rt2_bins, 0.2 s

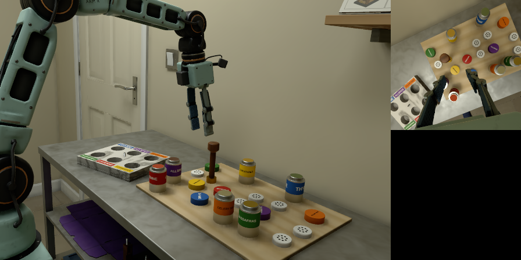R 562 18 208, 18 -4 -98, -14 -99 1, 61. Base. Camera -78 -723 450, 62 74 -25, 77 -63 5

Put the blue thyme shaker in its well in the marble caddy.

0 153 99 121 126 121 124 143 128 128 128
